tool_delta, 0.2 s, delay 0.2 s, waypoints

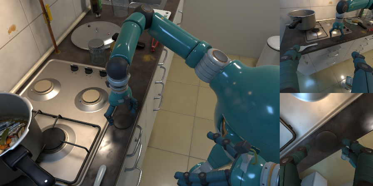R -71 705 558, 0 100 0, 76 0 65, 80, tips 0 -49 146, 12 48 147, -12 48 147. L 139 506 275, -70 46 54, 62 3 78, 126, tips 0 75 145, 12 -74 147, -12 -74 147. Camera 743, 0 72 69, 100 0 0

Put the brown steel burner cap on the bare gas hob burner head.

R500499524500500500499t500500499i500500500m500500500 L500500500
